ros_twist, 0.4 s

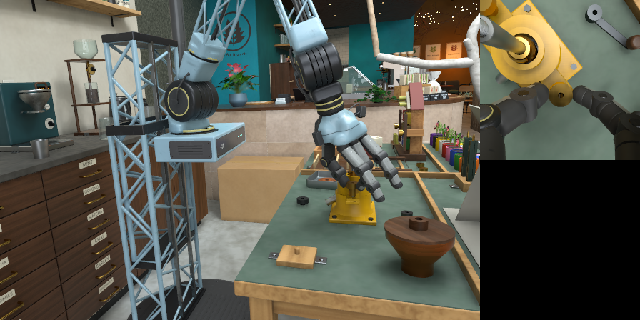R 562 -260 108, 25 18 -95, 71 -70 6, 25, tips 0 -25 175, 30 98 175, 0 24 178, -30 99 174. Camera 544 -1109 349, -28 94 -21, 96 27 -6

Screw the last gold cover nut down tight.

twist: {linear: {x: 0.007, y: -0.001, z: -0.001}, angular: {x: 0.00, y: 0.02, z: 1.84}}
gripper: {position: 0.033}
thumb: {thumb_x: 0.000, thumb_y: -0.011, thumb_z: 0.000}
index: {index_x: 0.000, index_y: 0.012, index_z: -0.005}
middle: {middle_x: 0.000, middle_y: 0.010, middle_z: 0.001}
ring: {ring_x: 0.000, ring_y: 0.010, ring_z: -0.005}
